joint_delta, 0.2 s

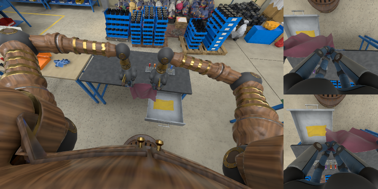R joints 35 74 -89 122 77 -97 41, 530 -33 1143, 0 5 -100, 70 71 4, 1, tips 0 -8 180, 10 0 184, 0 13 181, -11 3 181. L joints 51 94 -101 128 86 -76 32, 531 162 1143, 0 -5 -100, -71 71 -4, 0, tips 0 6 182, 13 0 184, -1 -12 184, -12 -4 181. Torso joints 514. Base. Camera 104 11 1742, 50 7 -86, 15 -99 0

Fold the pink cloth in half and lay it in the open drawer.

R500500500500500500500499t500517489i470500482m500474484r527497483 Lt500479489i469500480m500532481r526504484 B500500500
